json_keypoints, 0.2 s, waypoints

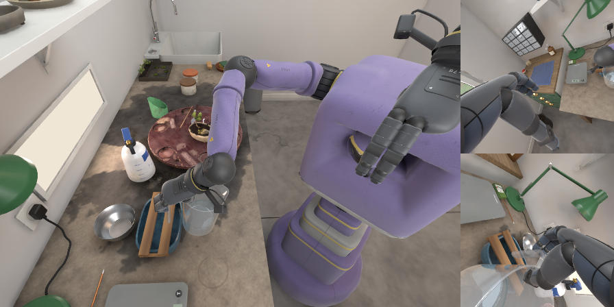R 640 -342 210, -12 -36 -93, 86 -50 8, 39, tips 17 14 106, 26 69 106, 7 69 106. L 477 -4 524, 0 0 -100, -100 0 0, 83, tips 17 11 104, 26 -92 107, 7 -92 107. Camera 792 -12 740, -53 -47 -71, -68 74 1
{"right": {"points": [653.9, -299.0, 321.4, 614.2, -326.8, 207.7, 665.2, -356.7, 212.7], "thumb": [16.9, 14.0, 105.5], "index": [26.3, 68.9, 106.4], "middle": [7.2, 68.9, 106.4]}, "left": {"points": [477.8, -4.6, 643.6, 426.0, -4.2, 523.8, 528.6, -4.1, 523.4], "thumb": [16.8, 10.8, 104.2], "index": [26.3, -91.8, 106.6], "middle": [7.2, -91.8, 106.6]}}

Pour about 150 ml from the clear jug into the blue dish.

{"right": {"points": [654.6, -299.4, 322.8, 620.2, -330.3, 209.8, 658.9, -353.1, 213.2], "thumb": [19.0, 46.8, 94.7], "index": [26.3, 44.2, 98.4], "middle": [7.2, 55.2, 103.4]}, "left": {"points": [477.4, -4.9, 644.5, 425.9, -4.9, 524.6, 528.5, -4.7, 524.5]}}
